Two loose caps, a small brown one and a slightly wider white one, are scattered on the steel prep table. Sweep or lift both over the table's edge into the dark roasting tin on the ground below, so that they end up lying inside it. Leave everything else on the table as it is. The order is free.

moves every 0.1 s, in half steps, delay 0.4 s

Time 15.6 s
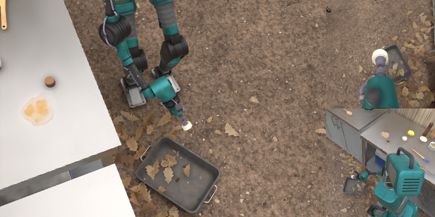C562 R529876434551564443425500434000e462801492

hold
R498504501e499506506
R498514501e499516506
R498524501500502500500e498526507
R498530501e498534507
R498536501501500502500e498542507
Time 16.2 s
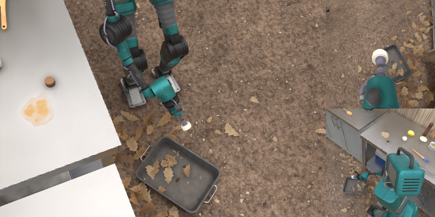C562 R529877434551564443425500434000e462801492

R500542500e500544500
R500548500e503540490
R500548500e504536486
R500542500e501538494
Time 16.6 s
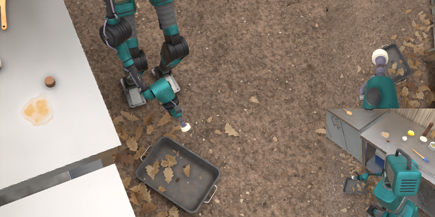C562 R528882435550565442425500434000e462806493

R500538500e499540498
R500538500e499538498
R500536500e499538498
R500534500e500538500
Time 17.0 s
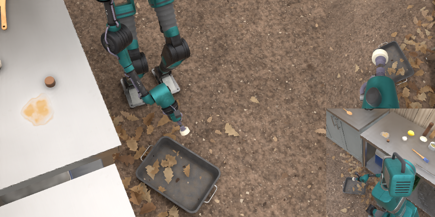C562 R528892435550565443425500434000e462815492

R500534497e500538500
R502538499e501538494
R500540500e499538496
R498538501e497540500
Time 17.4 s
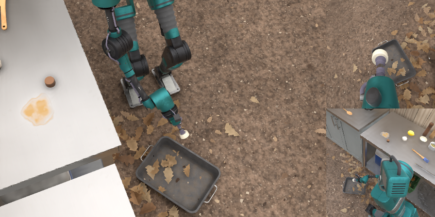C562 R528900435550565443425500434000e462823492

R500538500e498540501
R500538500e498542501
R500542500e499542498
R499542498e497544502
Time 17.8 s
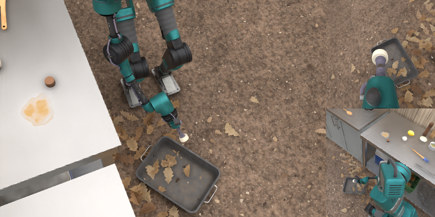C562 R528909435550565443425500434000e463832491

R500538500e495546507
R500540500e497544502
R500540500e498546504
R500542500e497548505
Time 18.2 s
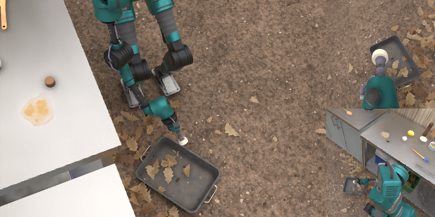C562 R528918435550565443425500434000e462841491

R501542502e498550507
R502542499e497550510
R502540499e496552514
R500540500e496552511
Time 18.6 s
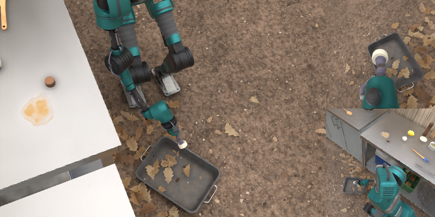C562 R528926435550565443425500434000e462851492

R499540498e499548508
R500538500e500548510
R500534500e500548513
R499536498e500548510
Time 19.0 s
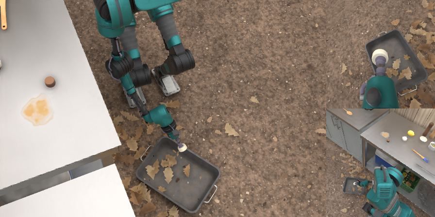C562 R528936435550565443425500434000e462862494

R500538497499500498500e502548512
R502532499e503550520
R502524499e505548529
R500516500e503532520
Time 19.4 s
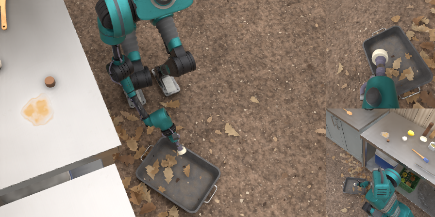C562 R528944435550565443425500434000e461872497

R500508500e502514506
Re499502498
R500502500
hold
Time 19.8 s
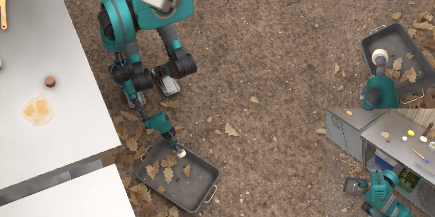C562 R528951435551565443425500434000e462883501

hold
R482516494497502500500
R460534488496504501500
R439550482496506501500
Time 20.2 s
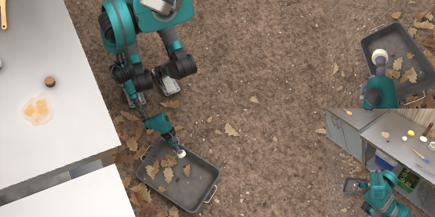C562 R528952434551564443425500434000e462885502

R430558479497506502500
R438548480510500510500
R459532487524496517500
R470524491531494519500
